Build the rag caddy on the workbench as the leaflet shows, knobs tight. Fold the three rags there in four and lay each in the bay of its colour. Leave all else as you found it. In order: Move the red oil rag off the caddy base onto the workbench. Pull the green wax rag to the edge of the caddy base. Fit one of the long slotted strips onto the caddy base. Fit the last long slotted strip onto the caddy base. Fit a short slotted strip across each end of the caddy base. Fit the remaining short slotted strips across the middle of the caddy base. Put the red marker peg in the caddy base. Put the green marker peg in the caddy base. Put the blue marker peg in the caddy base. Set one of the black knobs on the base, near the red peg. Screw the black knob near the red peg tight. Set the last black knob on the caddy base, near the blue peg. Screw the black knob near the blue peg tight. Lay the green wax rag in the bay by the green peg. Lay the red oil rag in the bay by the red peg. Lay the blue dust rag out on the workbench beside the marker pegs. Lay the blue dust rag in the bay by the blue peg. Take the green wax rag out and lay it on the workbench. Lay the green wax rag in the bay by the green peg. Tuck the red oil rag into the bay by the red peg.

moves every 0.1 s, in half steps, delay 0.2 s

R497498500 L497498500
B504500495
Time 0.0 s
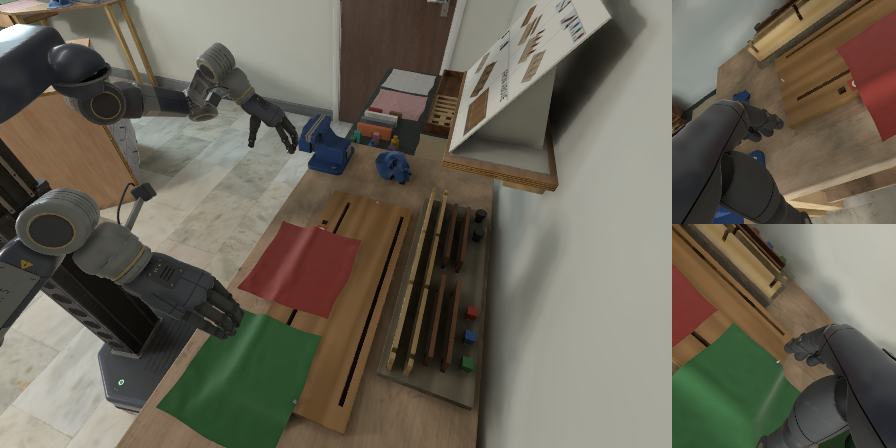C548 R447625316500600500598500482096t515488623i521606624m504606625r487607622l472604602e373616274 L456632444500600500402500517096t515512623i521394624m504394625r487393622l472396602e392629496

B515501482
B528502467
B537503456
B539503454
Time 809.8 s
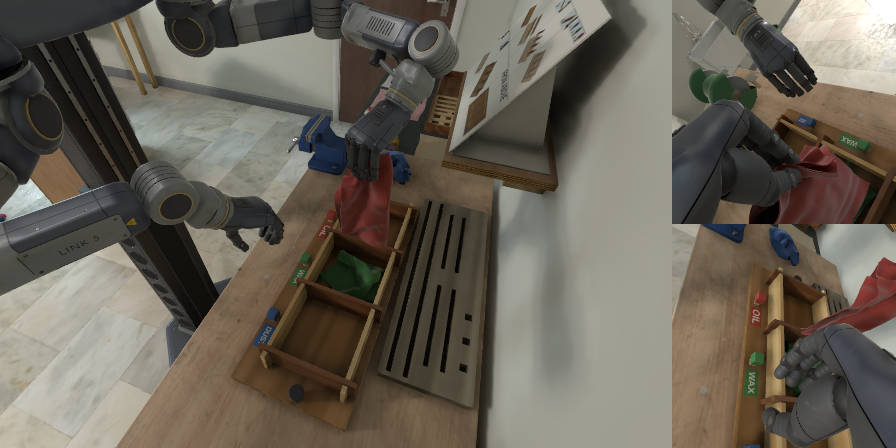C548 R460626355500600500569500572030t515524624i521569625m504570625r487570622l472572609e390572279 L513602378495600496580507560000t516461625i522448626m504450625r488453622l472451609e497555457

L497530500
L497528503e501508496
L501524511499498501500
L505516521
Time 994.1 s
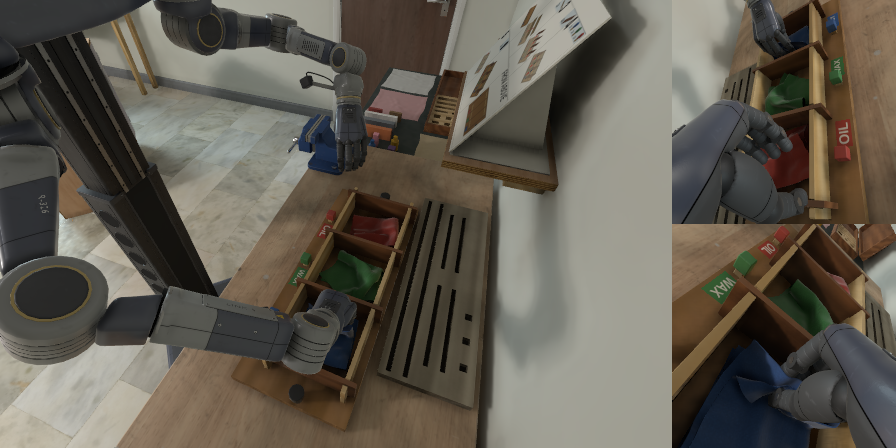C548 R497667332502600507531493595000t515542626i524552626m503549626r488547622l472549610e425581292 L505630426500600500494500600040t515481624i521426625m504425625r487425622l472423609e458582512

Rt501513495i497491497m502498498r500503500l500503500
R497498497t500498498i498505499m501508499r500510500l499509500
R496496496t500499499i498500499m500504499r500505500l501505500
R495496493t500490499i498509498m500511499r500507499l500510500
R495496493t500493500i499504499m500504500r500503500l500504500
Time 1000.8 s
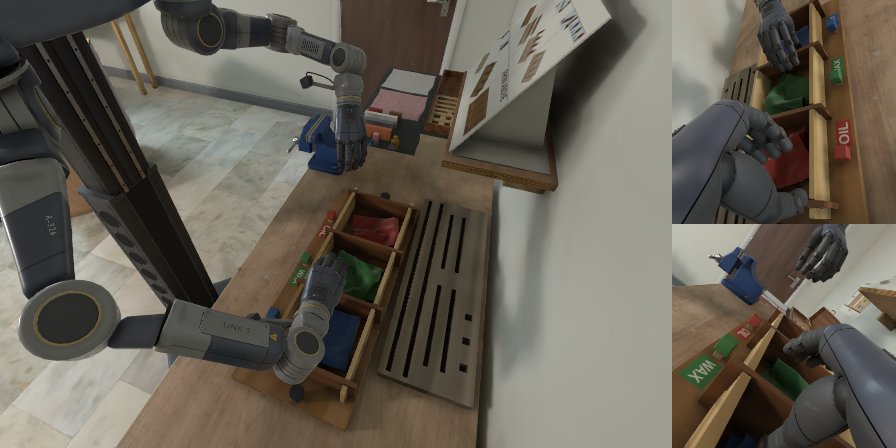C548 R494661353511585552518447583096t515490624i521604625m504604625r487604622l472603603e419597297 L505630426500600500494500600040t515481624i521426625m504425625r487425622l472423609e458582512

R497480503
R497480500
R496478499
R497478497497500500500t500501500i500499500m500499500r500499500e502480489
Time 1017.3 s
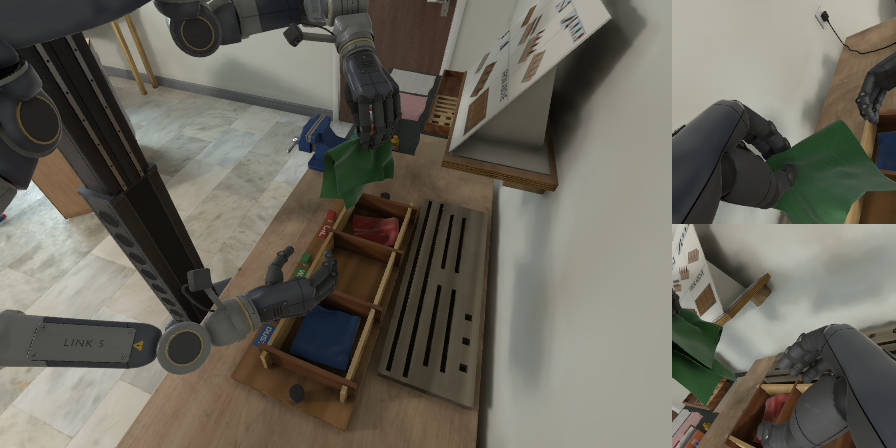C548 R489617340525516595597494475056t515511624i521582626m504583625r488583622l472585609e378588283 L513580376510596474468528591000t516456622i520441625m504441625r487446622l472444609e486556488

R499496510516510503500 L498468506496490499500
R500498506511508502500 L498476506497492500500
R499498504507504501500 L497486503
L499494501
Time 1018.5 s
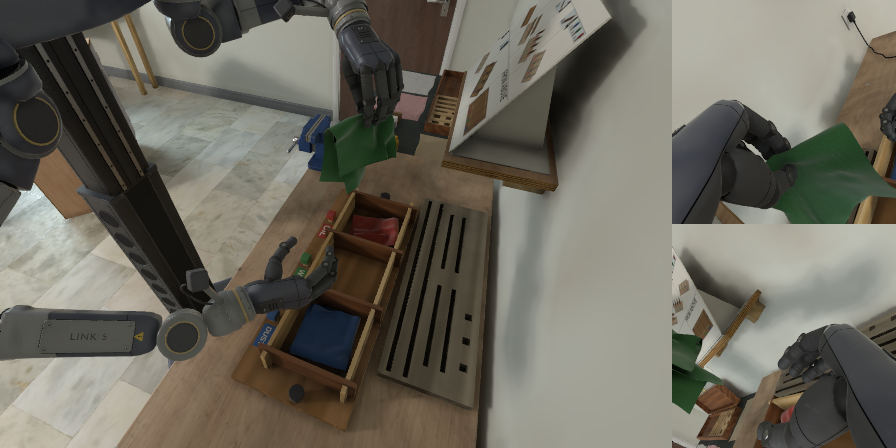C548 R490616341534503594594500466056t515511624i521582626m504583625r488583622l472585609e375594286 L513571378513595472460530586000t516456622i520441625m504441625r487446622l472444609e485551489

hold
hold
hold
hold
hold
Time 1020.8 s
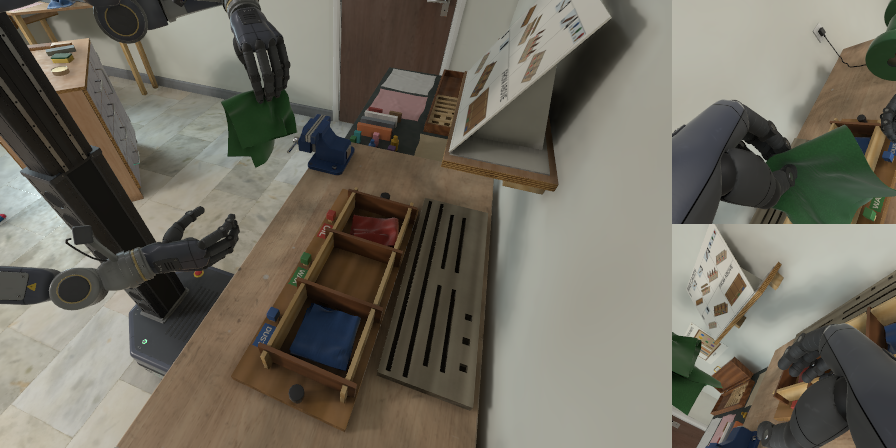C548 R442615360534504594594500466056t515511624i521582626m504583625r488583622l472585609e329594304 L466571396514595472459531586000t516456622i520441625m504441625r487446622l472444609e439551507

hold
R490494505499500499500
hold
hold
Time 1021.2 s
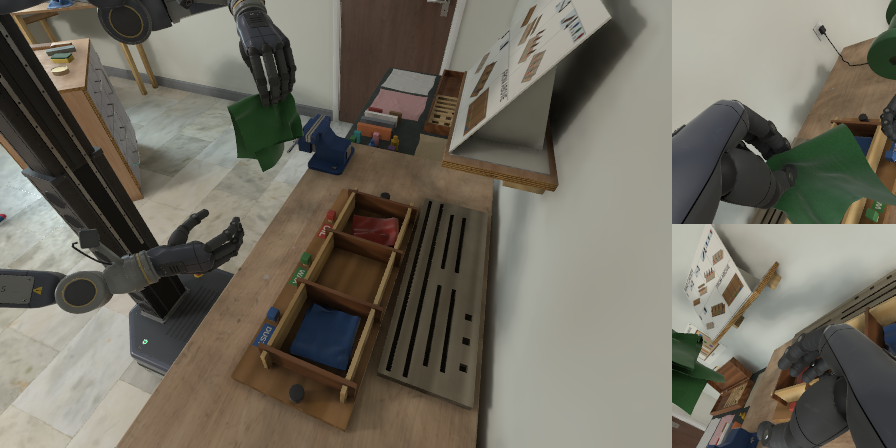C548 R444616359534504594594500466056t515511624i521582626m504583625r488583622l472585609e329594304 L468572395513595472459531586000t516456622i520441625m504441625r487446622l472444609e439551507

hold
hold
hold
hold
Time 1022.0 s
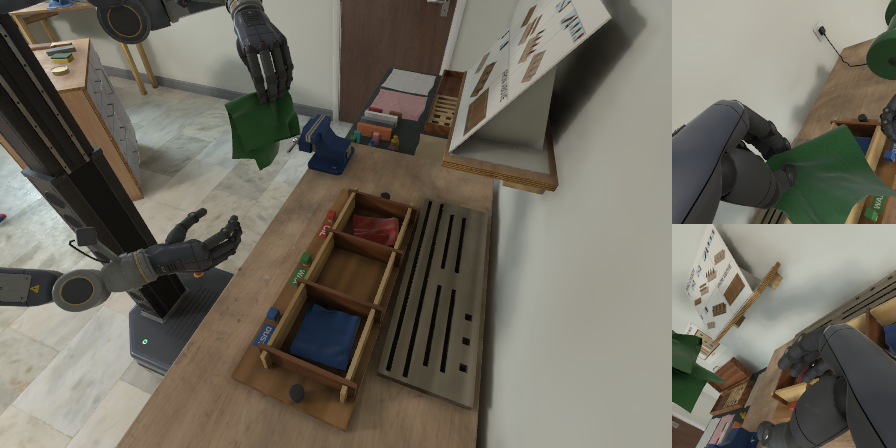C548 R443615359534504594594500466056t515511624i521582626m504583625r488583622l472585609e329594304 L467571395513595472459531586000t516456622i520441625m504441625r487446622l472444609e439551507

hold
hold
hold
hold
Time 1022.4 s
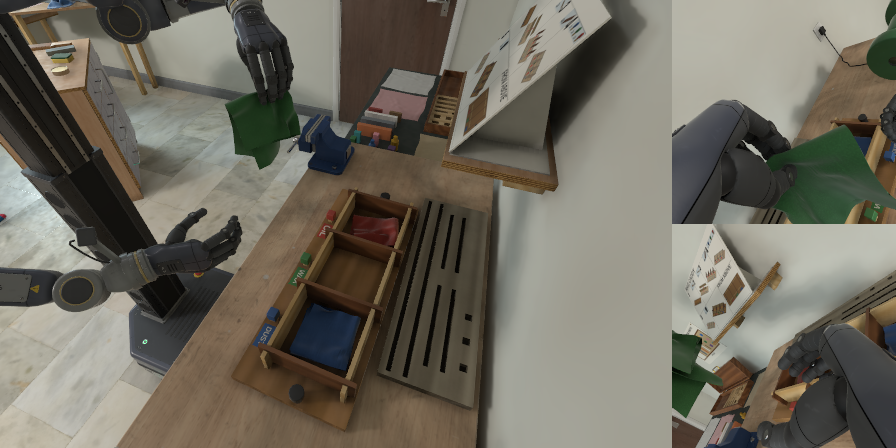C548 R444616359534504594594500466056t515511624i521582626m504583625r488583622l472585609e329594304 L467571395513595472459531586000t516456622i520441625m504441625r487446622l472444609e439551507

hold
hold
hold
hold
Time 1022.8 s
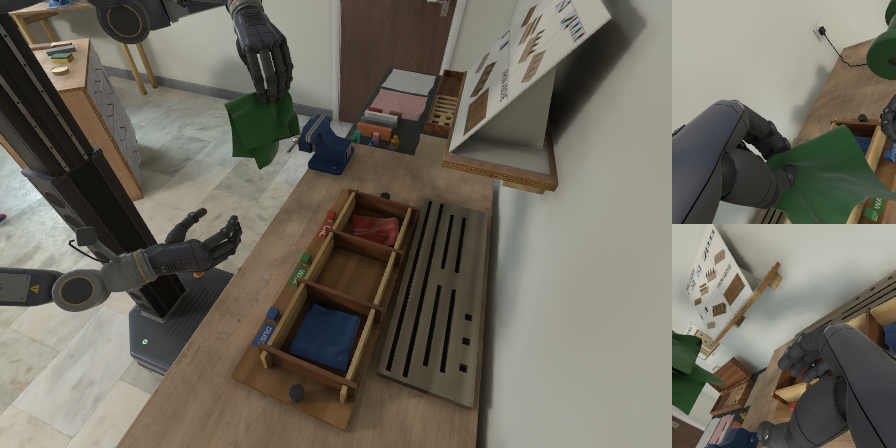C548 R443615359534504594594500466056t515511624i521582626m504583625r488583622l472585609e329594304 L467571395513595472459531586000t516456622i520441625m504441625r487446622l472444609e439551507

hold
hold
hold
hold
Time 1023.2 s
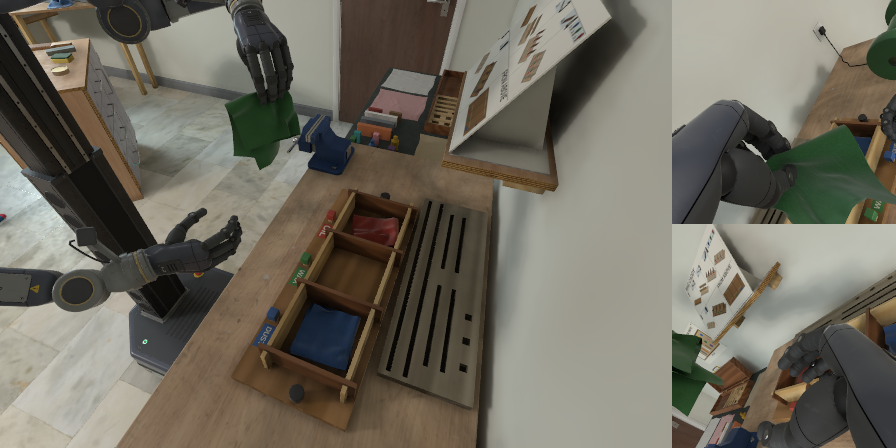C548 R444616359534504594594500466056t515511624i521582626m504583625r488583622l472585609e329594304 L467571395513595472459531586000t516456622i520441625m504441625r487446622l472444609e439551507

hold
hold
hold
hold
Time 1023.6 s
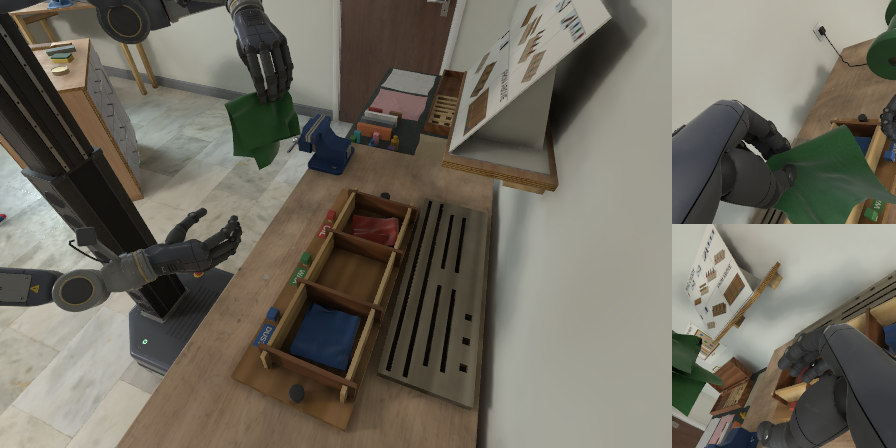C548 R444616359534504594594500466056t515511624i521582626m504583625r488583622l472585609e329594304 L467571395513595472459531586000t516456622i520441625m504441625r487446622l472444609e439551507

R499494504 L499496504500496500500
R502490507501502499500t500501500 L502494507500492500500
R505484510501504499500m500499500 L503492508500486500500
R508482512501504499500 L503490511500482500500
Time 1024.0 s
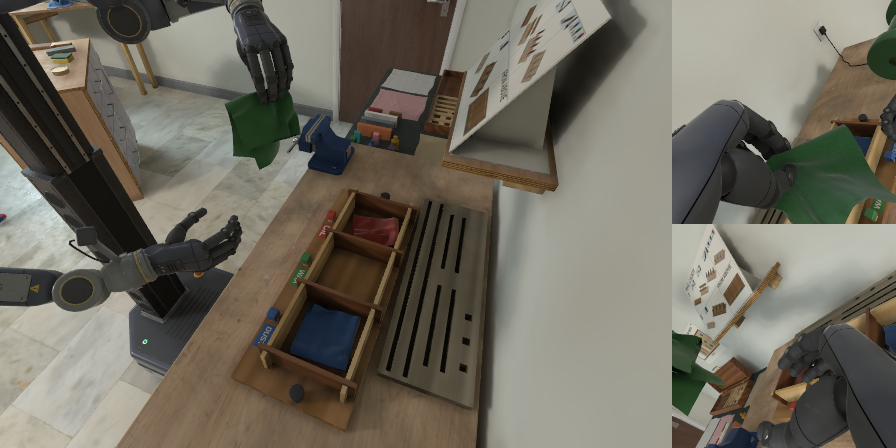C548 R444615360534504594594500466056t515511624i521582626m504583625r488583622l472585609e329595304 L467571396514595472457531585000t516456622i520441625m504441625r487446622l472444609e438550508

R508480512501504499500 L505488512499482499500
R508480512503506500500t500501500r500499500l500499500 L506488511499482499500e500494497
R508480512503506500500t501500500 L506490511500482500500e504500493
R508482512501504499500t500499500 L505490510500484500500e504498493
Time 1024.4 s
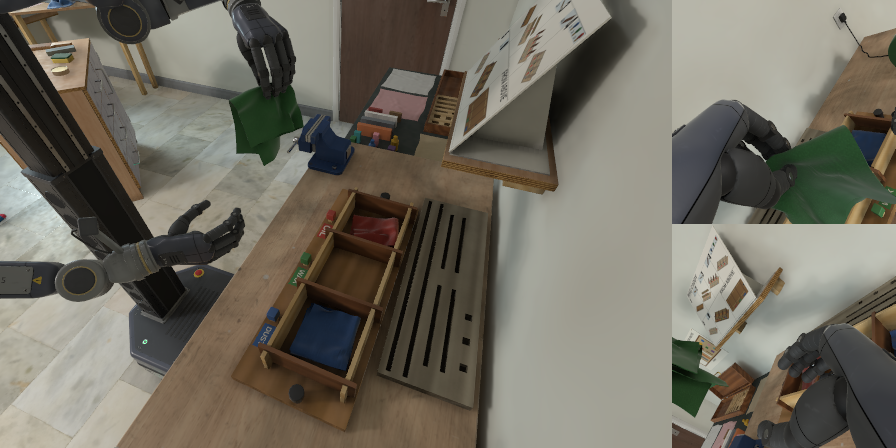C548 R446611362537502593593500463055t515512624i521582626m504582625r488583622l472585609e329596305 L469569398517595474447531579000t516456622i520441625m504441625r487446622l472444609e438547508

R506482514501504499500t500499500 L508490509501484499500e505498491
R508480515501504499500t500501500 L506490511501482499500e506500490
R508480512501504499500t500501500i500499500m500499500 L505488510500482500500e506500490
R508480512504506498500i500499500r500499500l500499500 L505488510500482500500e506500490
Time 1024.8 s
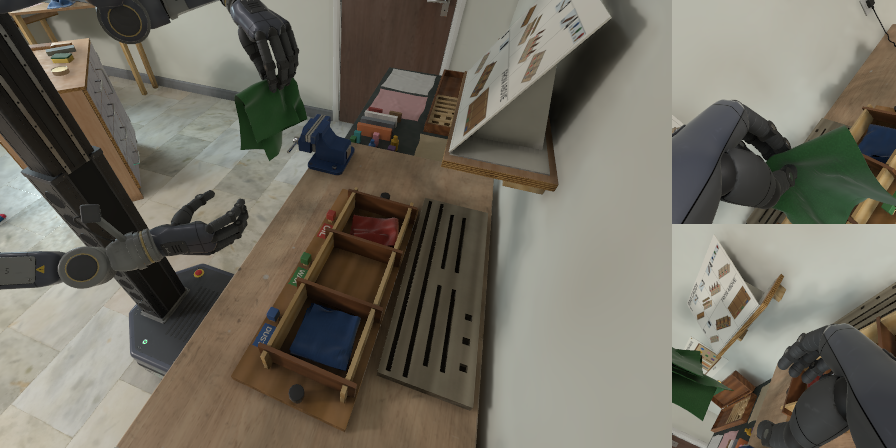C548 R448607364541500591591500459055t515512624i521582626m504582625r488582622l472584609e331598306 L471567400521595477437531571000t516456622i520441625m504441625r487446622l472444609e438547507

R508480512 L506490511500482500500e506502490
R508480512501504499500 L506490511500482500500e506500490
R508482512501506499500 L505490510500482500500e509502484
R508482512503506500500t500501500 L505490510501482499500e509500484
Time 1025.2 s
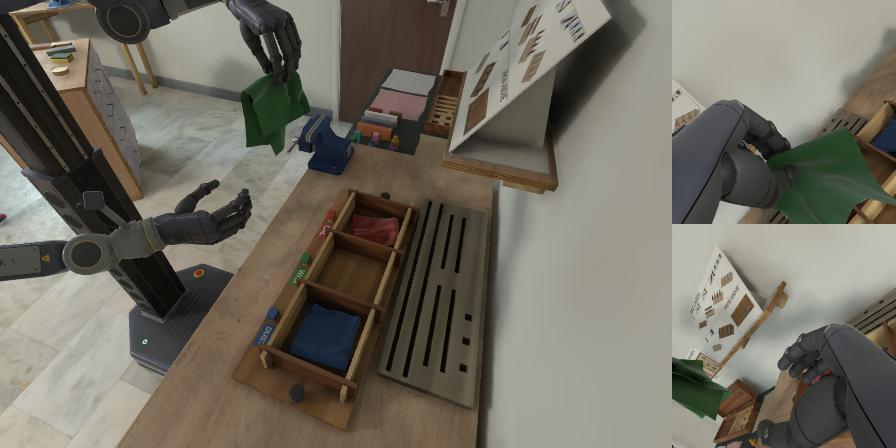C548 R451603367543498590590500457054t515512624i521581626m504581625r488581622l472583609e332600307 L473565402524595480428531562000t516456622i520441625m504442625r487446622l472444609e440547505

R508480512503504500500i500499500 L505490510500482500500e508498485
R506480514501504499500 L506488511500482500500e506496487
R506482514501504499500 L506488511501482499500e509500481
R508482512503506497500t500501500r500499500 L505488510501482499500e510502480
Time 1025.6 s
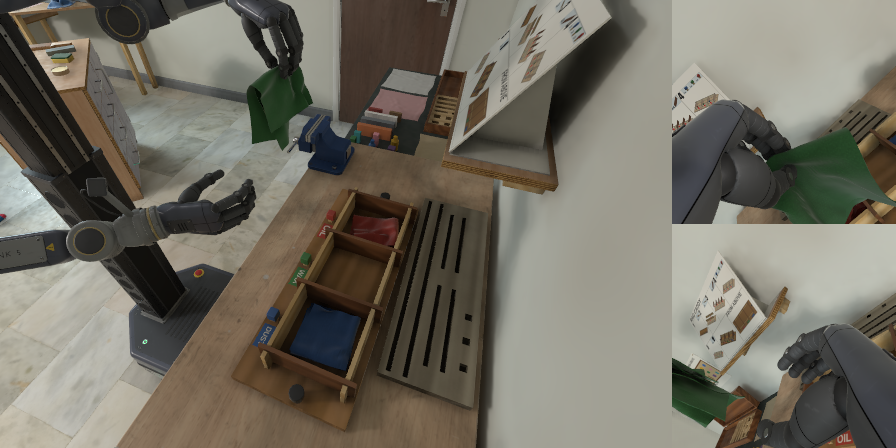C548 R453599369547497588588500453053t515513624i521581626m504581625r488581622l472583609e334603309 L475563404526595483420531551000t515456622i520441625m504442625r487446622l472444609e441546502

R508480512m500499500 L505490510500482500500e506494484
R508480512503504500500 L508490509500482500500
R508480512503506500500 L506490511500482500500
R508480512501506499500t500501500l500499500 L505488510500484500500e506496484
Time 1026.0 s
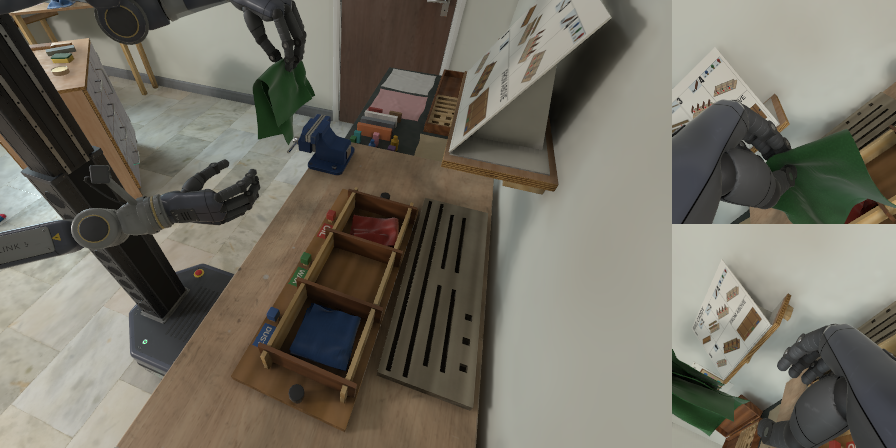C548 R455595372550495587587499450052t515514624i521581626m504581625r488581622l472583609e336606311 L477561406528595487414531540000t515456622i520441625m504442625r487446622l472444609e442545499

R506480514501504499500t499500500i500499500 L505488510500484500500
R506482514501504499500 L506490511500482500500
R508482512503504497500 L506490511501482499500
R508482512503504497500m500499500 L505490510500482500500e507498480
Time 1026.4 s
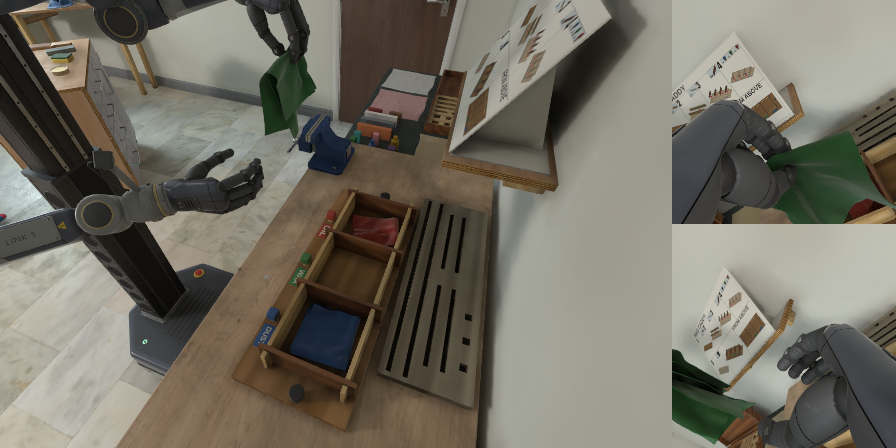C548 R458591374553493585585500447051t515514624i521580626m504580625r488581622l472582609e339609313 L479559409529595491409531528000t515456622i520441625m504442625r487446622l472444609e443543496

R505484510501504499500 L503492508500486500500e507502483
R502488507 L503494505500490500500
R500494503500502500500
hold
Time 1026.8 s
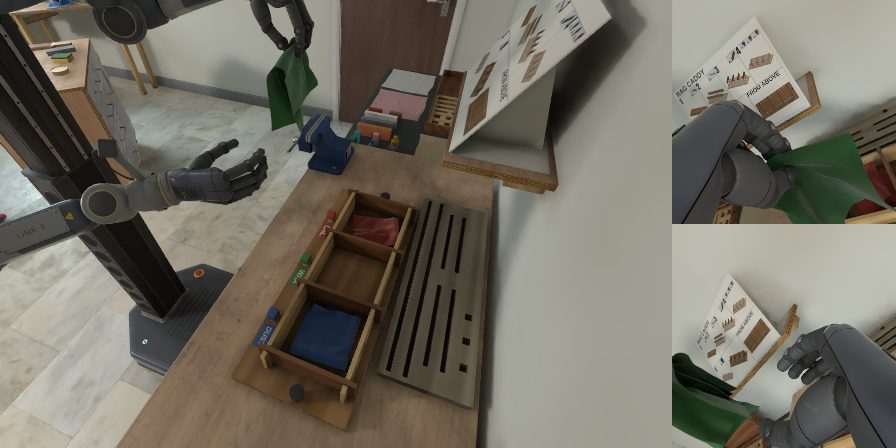C548 R459588376555492583583500445051t515514624i521580626m504580625r488581622l472582609e342611316 L480557410530595494407531518000t515456622i520441625m504442625r487446622l472444609e444543493

hold
hold
hold
hold
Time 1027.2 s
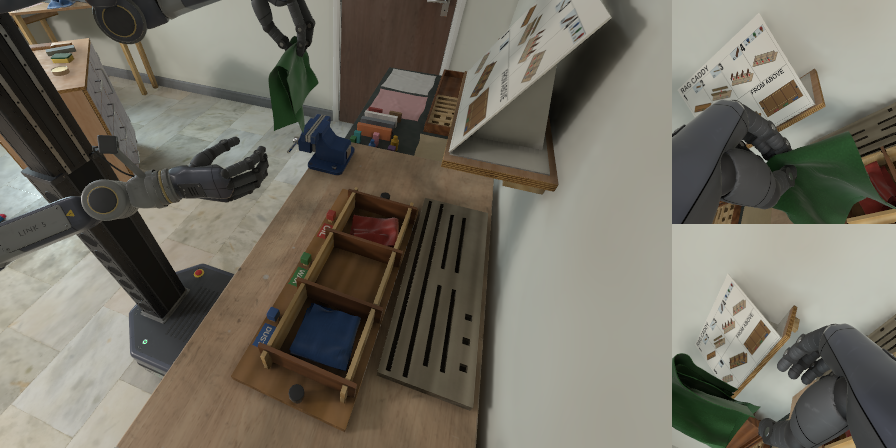C548 R460587376556492583583500444051t515514624i521580626m504579625r488581622l472582609e342612316 L481557411530595495406531516000t515456622i520441625m504442625r487446622l472444609e444542492

hold
hold
hold
hold
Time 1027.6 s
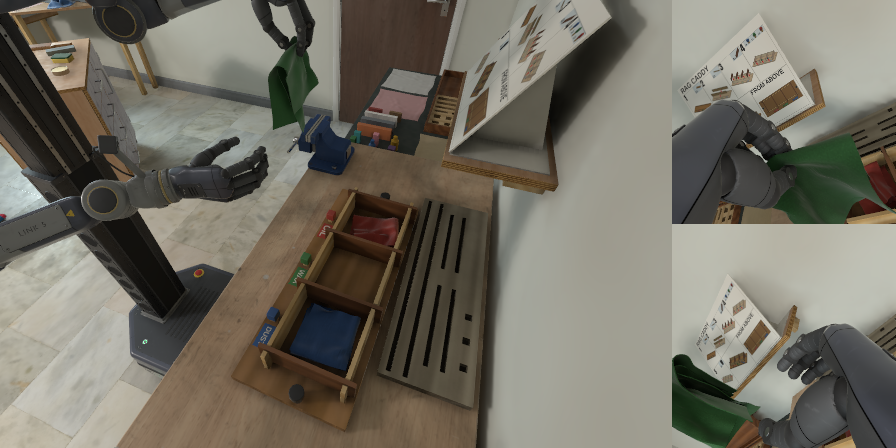C548 R460587376556492583583500444051t515514624i521580626m504579625r488581622l472582609e342612316 L481557411531595495406531516000t515456622i520441625m504442625r487446622l472444609e444542492

hold
hold
hold
hold
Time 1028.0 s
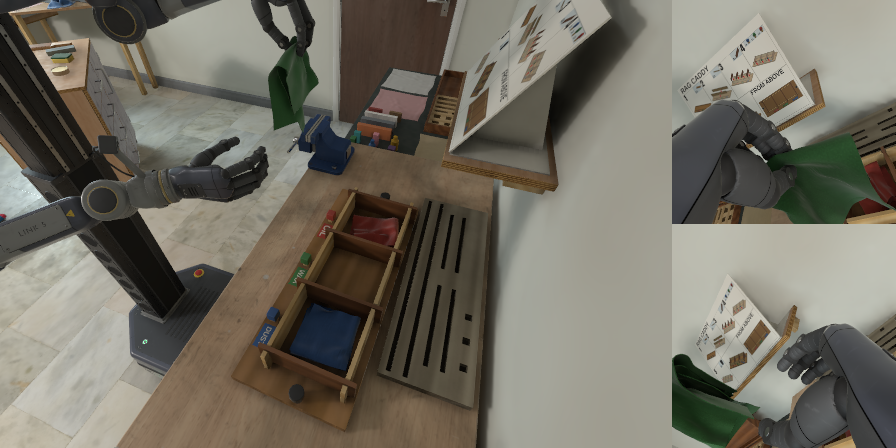C548 R460587376556492583583500444051t515514624i521580626m504579625r488581622l472582609e342612316 L481557411531595495406531516000t515456622i520441625m504442625r487446622l472444609e444542492

hold
hold
R499498507501502499500i500499500r500499500
R499498513t500501500l500499500
R501498520503504500500m500499500
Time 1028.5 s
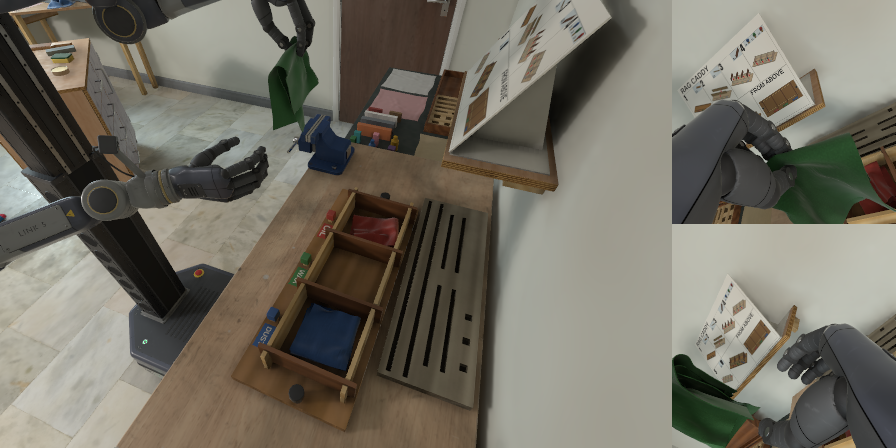C548 R460587376556491583583500444051t515514624i521580626m504579625r488580622l472582609e342613317 L481557411531595495406531516000t515456622i520441625m504442625r487446622l472444609e444542492

R503498524501506499500r500499500
R504498525501506499500i500499500
R503498524503506497500r500499500l500499500
R503498524503506497500t501505500i500497500m500498500
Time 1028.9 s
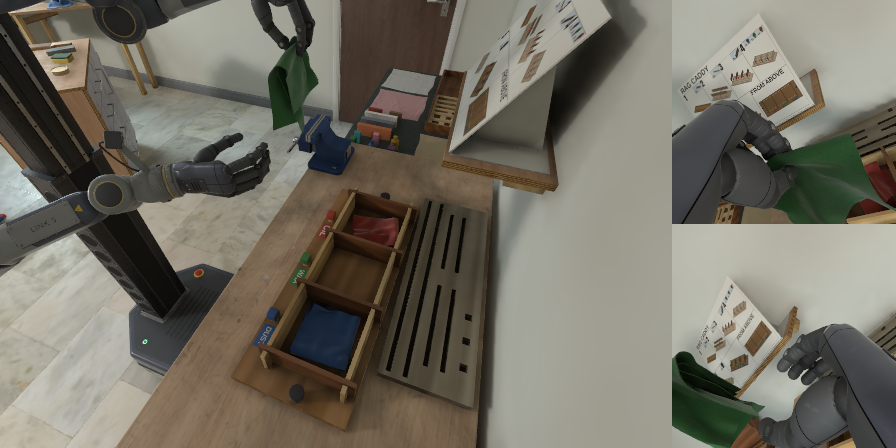C548 R461587381558490581581500441049t515515624i521579626m504579625r488579622l472581609e344619324 L481557411531595495406531516000t515456622i520441625m504442625r487446622l472444609e444542492

R504500522503506497500t500501500i500499500m500499500r500499500l500499500
R506498524501506499500
R506498524503506500500t500499500m500499500r500499500l500499500
R507498522504506498500
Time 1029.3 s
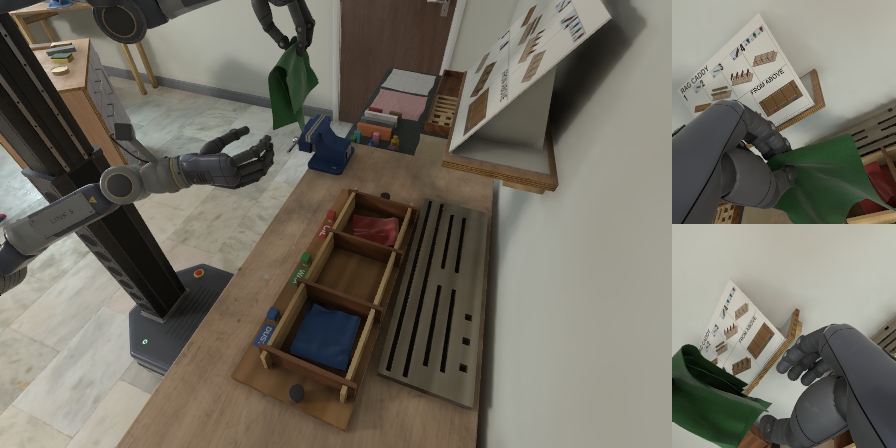C548 R463587385562487578578499438045t515517624i521577626m504577625r488578622l472580609e346625334 L481557411531595495406531516000t515456622i520441625m504442625r487446622l472444609e444542492

R510498519503506497500t500501500i500499500r500498500l500499500
R510498519t500505499i500497499m500499499l500499500
R511498518501504499500t500501500i500499500m500499500l500498500
R512498516501506499500t500504500i500498500m500498500l500499500
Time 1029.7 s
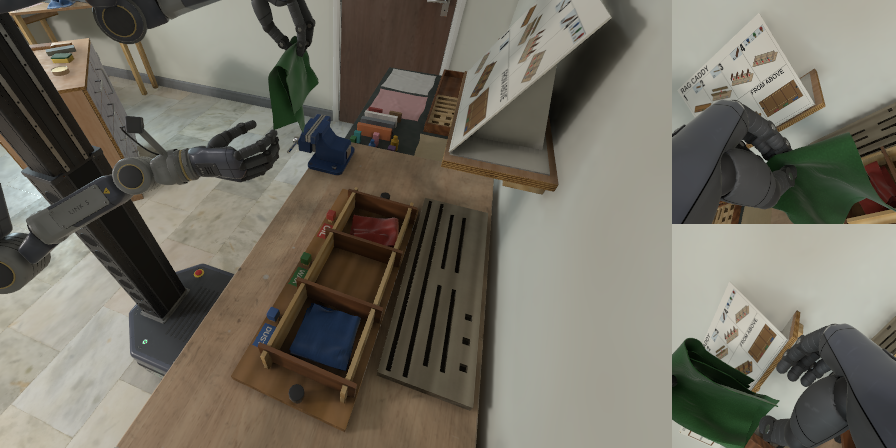C548 R465586390565485575576500435045t515516624i521577626m504577625r488577622l472579609e347629342 L481557411531595495406531516000t515456622i520441625m504442625r487446622l472444609e444542492

R512496516501504499500t500500501i500499500r500499500l500499500
R512496516501504499500t500504500i500498500
R512498516501504499500t500499500i501500500l500499500
R509498514501504499500
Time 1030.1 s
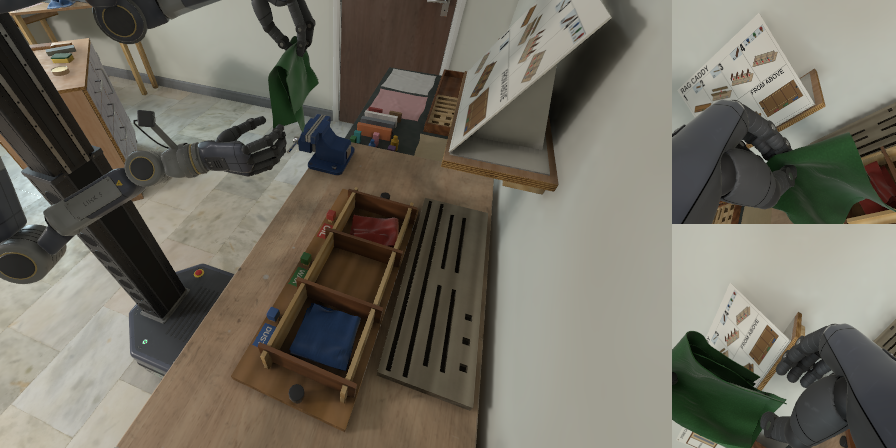C548 R468586393566484573574500433040t515520624i521575625m504575625r488576622l472578609e351631348 L481557411531595495406531516000t515456622i520441625m504442625r487446622l472444609e444542492

R505498510
hold
hold
R496498499501500499500
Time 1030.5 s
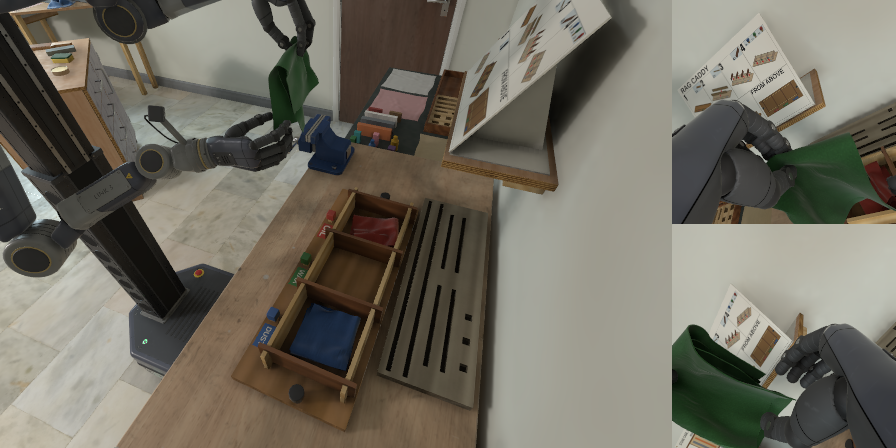C548 R471586397568483571572500431040t515519624i522574625m504574625r488576622l472577609e353631352 L481557411530595495406531516000t515456622i520441625m504442625r487446622l472444609e444542492

hold
R497498500
Rt500504500i499496500m500496500r500495500l500495500
Rt500505500i499495500m500495500
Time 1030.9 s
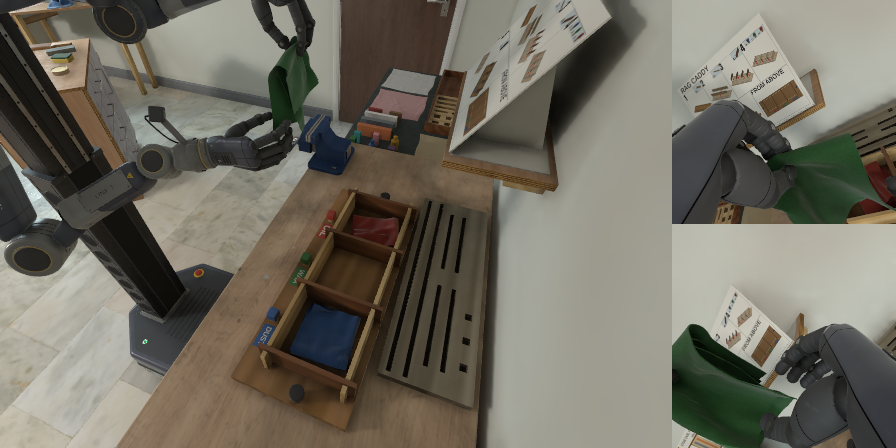C548 R471586396568482571572500431040t515519624i522574625m504574625r488576622l472577609e353631353 L481557411531595495406531516000t515456622i520441625m504442625r487446622l472444609e444542492

Rt500505500i500495500m500495500r500495500l500495500
Rt500505500i500495500m500495500r500495500l500495500
Rt500504500i500495500m500495500r500495500l500495500
Rt500505500i500495500m500495500r500495500l501495500
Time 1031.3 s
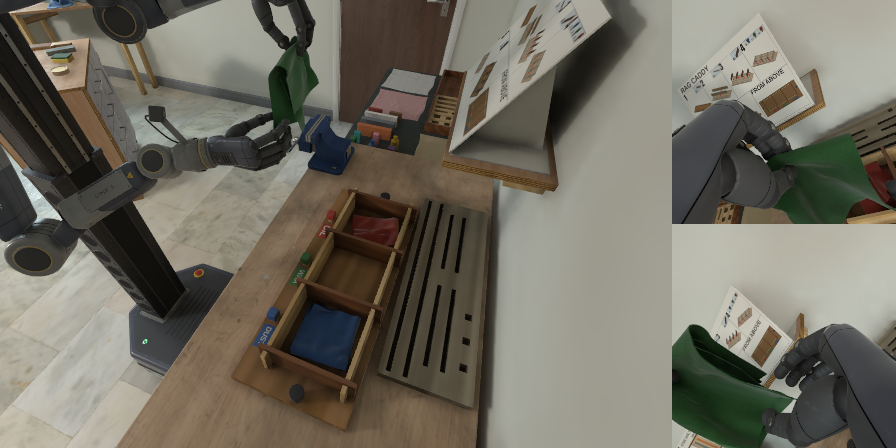C548 R471586396568482571572500431028t515525625i521568625m504568625r488569622l472570609e353631353 L481557411530595495406531516000t515456622i520441625m504442625r487446622l472444609e444542492

Rt500505500i500495500m500495500r500495500l501495500
Rt500505500i500495500m500495500r500495500l500495500
Rt500505500i500495500m500495500r500494500l500495500
Rt500505500i500495500m500495500r500494500l500495500
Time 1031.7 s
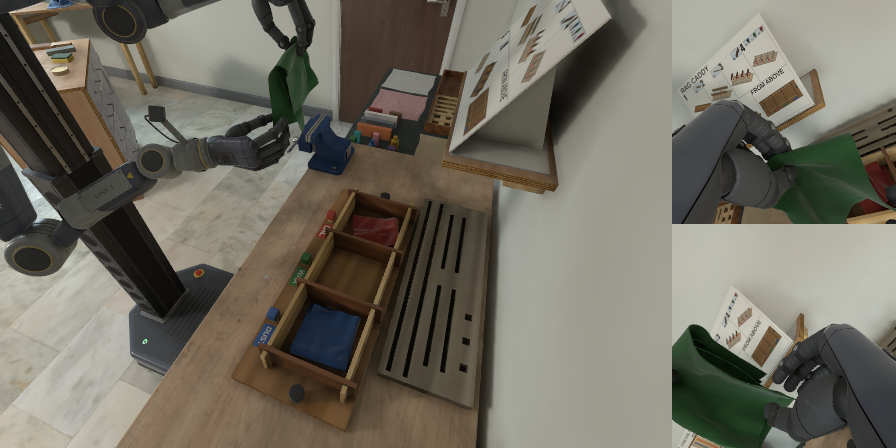C548 R471585396568482571572500431016t515531625i521562625m504561625r488562622l473564609e353631353 L481557411530595495406531516000t515456622i520441625m504442625r487446622l472444609e444542492

Rt500505500i500495500m500495500r500494500l500495500
Rt500505500i500495500m500495500r500494500l500495500
Rt500505500i500494500m500495500r500494500l500495500
Rt500505500i500494500m500495500r500494500l500495500
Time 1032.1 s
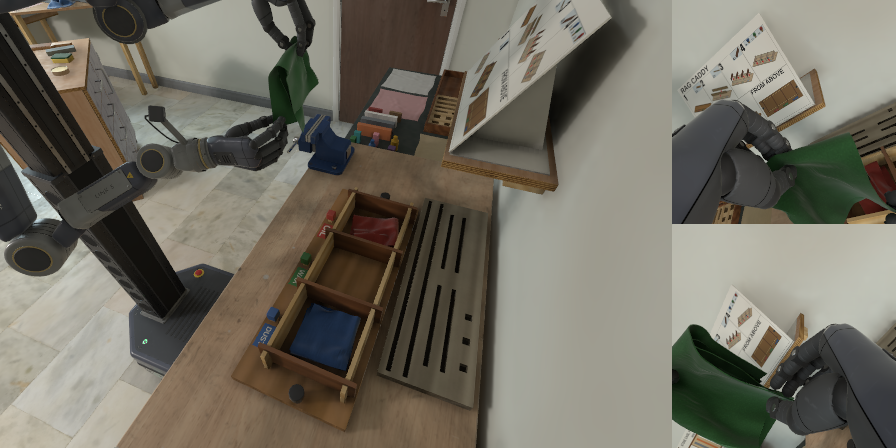C548 R471585396568482571572500431003t515537625i521556626m504555625r488555622l472557609e353631353 L481557411530595495406531516000t515456622i520441625m504442625r487446622l472444609e444542492

Rt500505500i500494499m500495500r500494499l500495500
Rt500507499i500494498m500495500l500495500
Rt500508499i500494498
Rt500508497m500498498
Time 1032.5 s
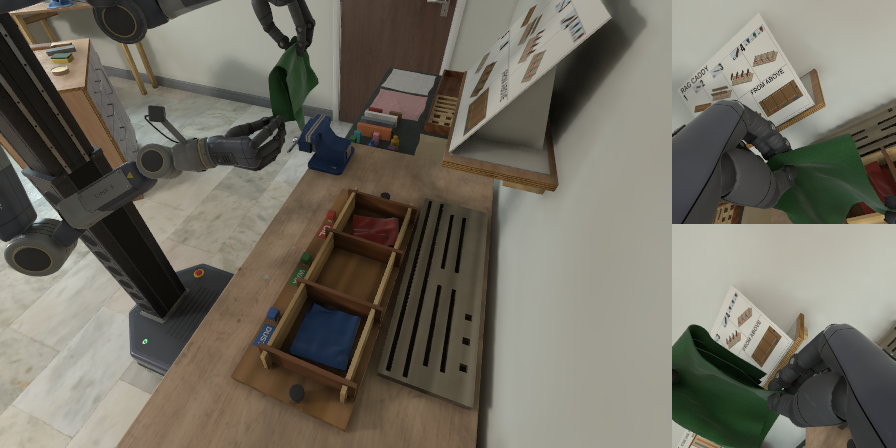C548 R471585396568482571572500431000t515539626i521552626m504550626r488548622l472552609e353631353 L481557411530595495406531516000t515456622i520441625m504442625r487446622l472444609e444542492

Rt501516494i499490496m500496497
Rt502523490i498486494m500494496
Rt502524490i498486494m500493497
hold
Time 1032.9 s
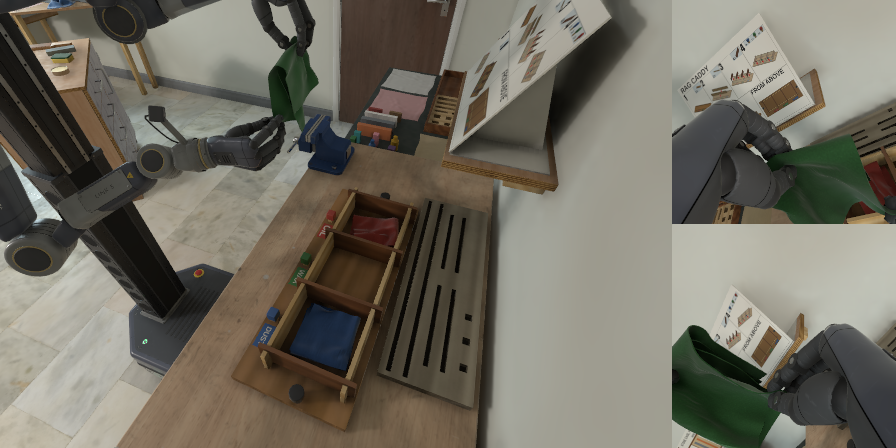C548 R471586396568482571572500431000t515541625i523551626m504549625r488547621l472549609e353631353 L481557411530595495406531516000t515456622i520441625m504442625r487446622l472444609e444542492

hold
Ri495488495
hold
hold
